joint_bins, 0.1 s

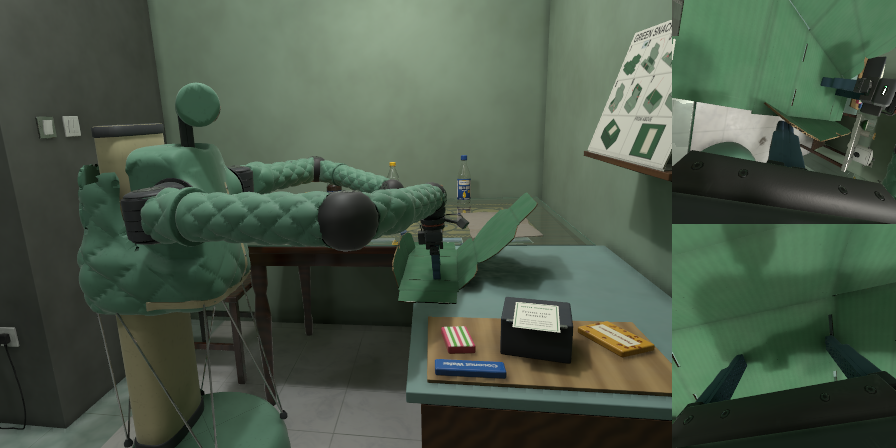R joints 93 22 -96 98 88 -84 77, 758 72 15, 7 0 -100, -1 -100 0, 110. L joints 88 77 -95 123 110 -42 41, 656 285 43, 25 -69 -68, 0 -70 71, 0. Torso joints 460. Base. Camera 754 -1242 463, -21 95 -23, 98 20 -6

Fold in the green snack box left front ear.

128 128 128 128 128 128 128 255 132 121 125 119 142 123 120 0 128 128 128 128
